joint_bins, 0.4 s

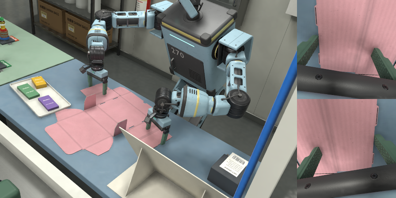R joints 111 43 -97 95 87 -78 46, 529 -221 15, -1 5 -100, 12 -99 -5, 101. L joints 99 43 -79 94 79 -87 43, 531 233 15, -1 -5 -100, -12 -99 5, 102. Torso joints 402. Base. Camera 1375 912 933, -62 -55 -56, -72 68 12

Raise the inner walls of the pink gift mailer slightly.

130 135 130 141 119 133 137 231 128 134 130 142 120 133 137 233 128 128 128 128
